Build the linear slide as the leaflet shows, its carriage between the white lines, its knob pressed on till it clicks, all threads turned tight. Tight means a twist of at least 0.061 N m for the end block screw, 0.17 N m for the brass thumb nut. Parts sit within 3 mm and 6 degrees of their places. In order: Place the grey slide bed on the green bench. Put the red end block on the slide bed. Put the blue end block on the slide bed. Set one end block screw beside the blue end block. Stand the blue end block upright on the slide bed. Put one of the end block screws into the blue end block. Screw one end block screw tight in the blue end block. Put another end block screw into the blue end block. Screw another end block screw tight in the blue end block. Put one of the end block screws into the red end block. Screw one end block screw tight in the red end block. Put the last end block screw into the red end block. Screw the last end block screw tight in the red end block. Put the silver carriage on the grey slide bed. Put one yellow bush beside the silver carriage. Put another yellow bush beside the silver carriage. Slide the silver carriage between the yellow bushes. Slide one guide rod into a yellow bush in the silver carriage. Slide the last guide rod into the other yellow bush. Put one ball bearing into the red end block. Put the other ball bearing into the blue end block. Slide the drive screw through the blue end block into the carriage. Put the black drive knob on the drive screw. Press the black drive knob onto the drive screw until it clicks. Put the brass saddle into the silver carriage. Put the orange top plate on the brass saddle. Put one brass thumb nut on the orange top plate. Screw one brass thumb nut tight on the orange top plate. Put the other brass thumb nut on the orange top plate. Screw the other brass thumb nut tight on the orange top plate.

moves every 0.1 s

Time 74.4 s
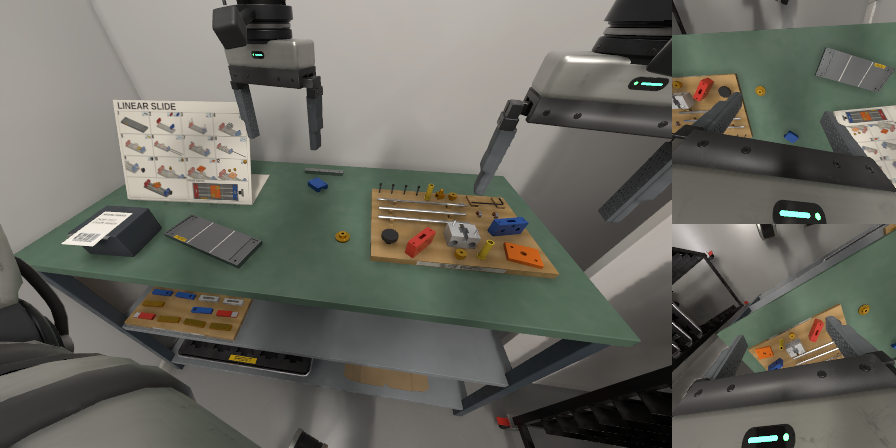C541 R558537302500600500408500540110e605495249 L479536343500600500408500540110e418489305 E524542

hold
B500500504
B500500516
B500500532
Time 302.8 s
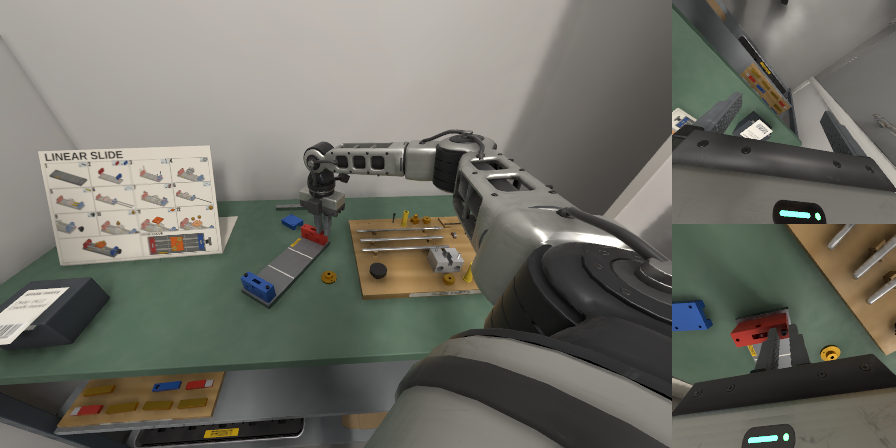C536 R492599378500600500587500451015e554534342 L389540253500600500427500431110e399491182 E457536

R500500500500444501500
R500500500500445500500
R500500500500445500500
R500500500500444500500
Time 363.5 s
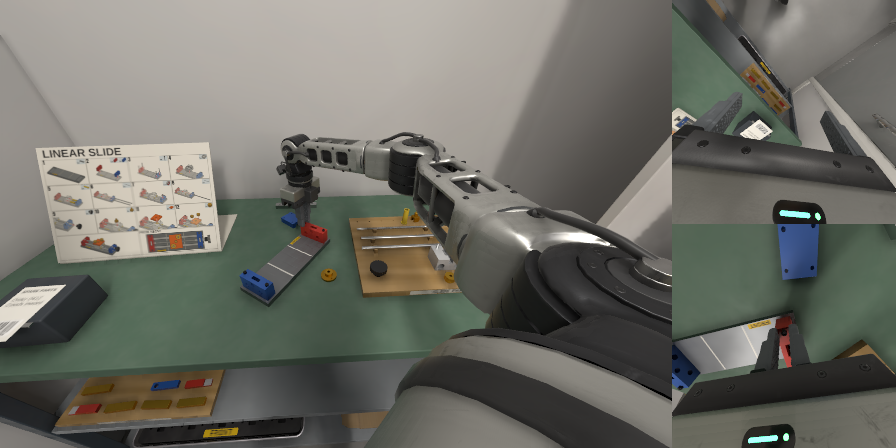C536 R477597387500600500544500590015e535536343 L389538253500600500427500431110e399491182 E457536

R500500500500445500500
R500500500500445500500
R500501500500445500500
R500499500500444500500
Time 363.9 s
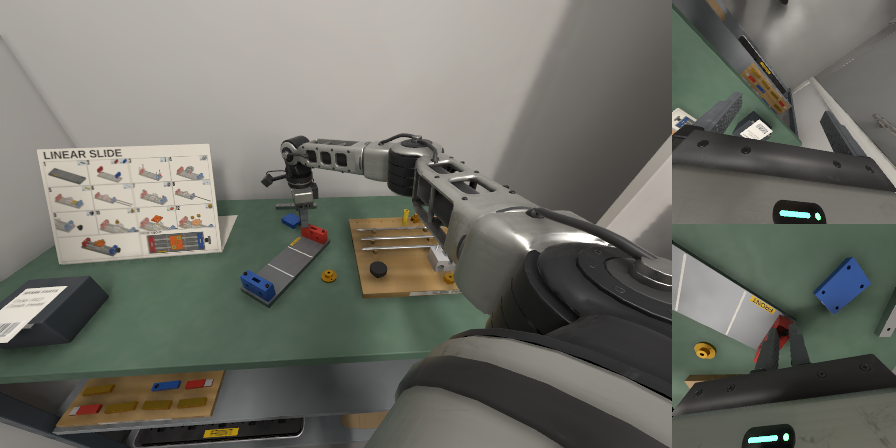C536 R477598387500600500463500593015e534536343 L389539253500600500427500431110e399491182 E457536

R500499500500444500500
R500500500500445500500
R500501500500449500485
R500500500500468500500
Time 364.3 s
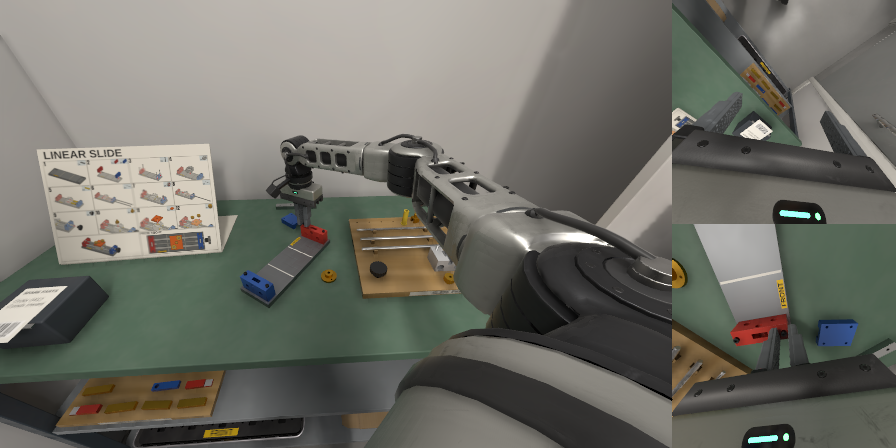C536 R477598386500600500409500541007e534537343 L389539253500600500427500431110e399491182 E457536

R500500500500489500500
hold
R500500500500504500500
R500500500500523500500
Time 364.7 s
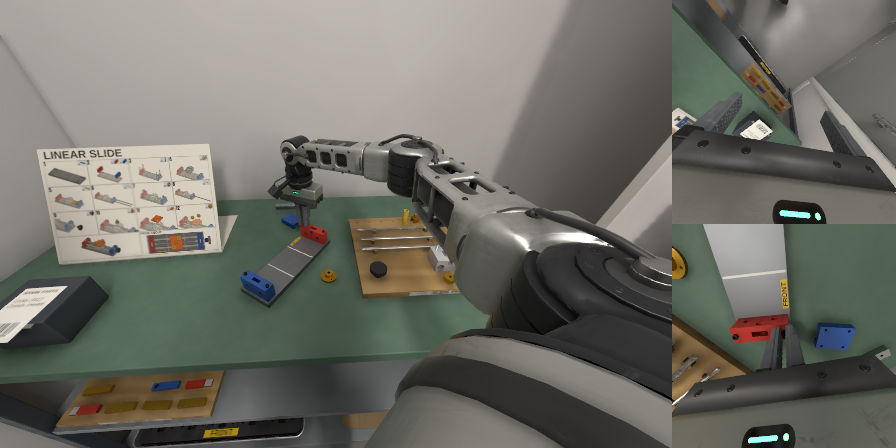C536 R477598386500600500410500543007e534537343 L389539253500600500427500431110e399491182 E457536

R500500500500544500500
R500500500500553500500
R500500500500555500500
R500500500500555500500e501497500
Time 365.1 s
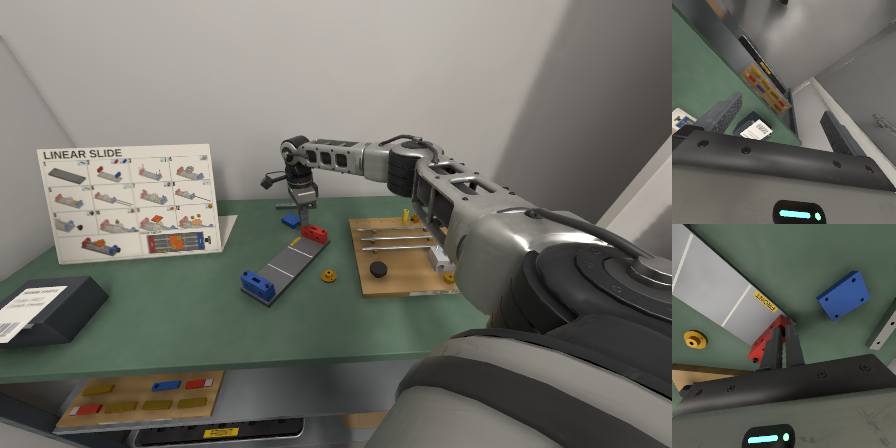C536 R477598387500600500467500594007e534537343 L389539253500600500427500431110e399491182 E457536

R500500500500555500500
R500500500500555500500
R500500500500555500500
R500500500500555500500
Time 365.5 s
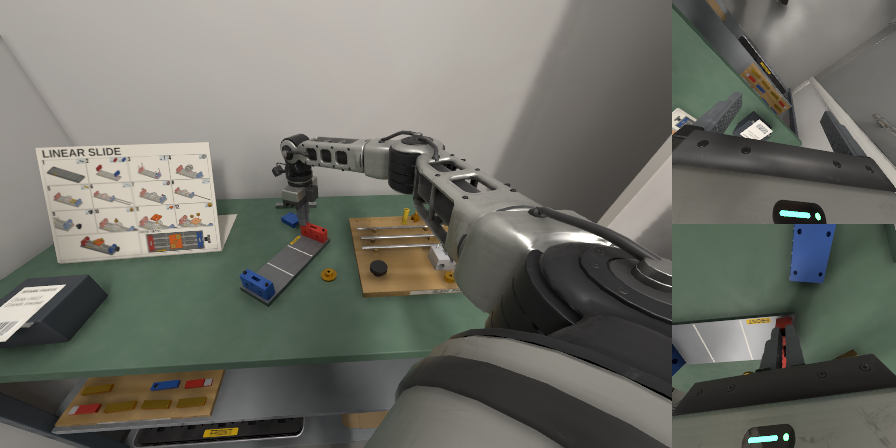C536 R477597387500600500548500588007e534535343 L389538253500600500427500431110e399490182 E457536

R500500500500556500500
R500500500500556500500
R500500499500555500500
R500500499500555500500
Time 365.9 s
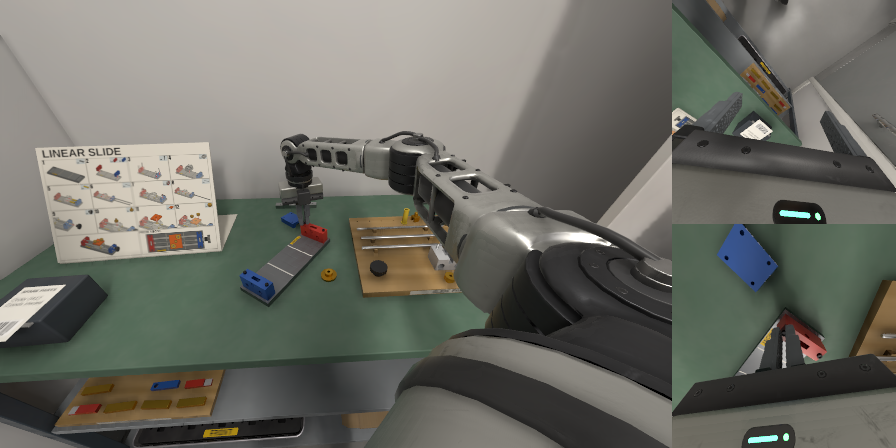C536 R477597387500600501597500523007e535536343 L389538253500600500427500431110e399490182 E457536

R500500499499555500500
R500499499499555500500e499496500
R500499499500555500500
R500499499500555500500
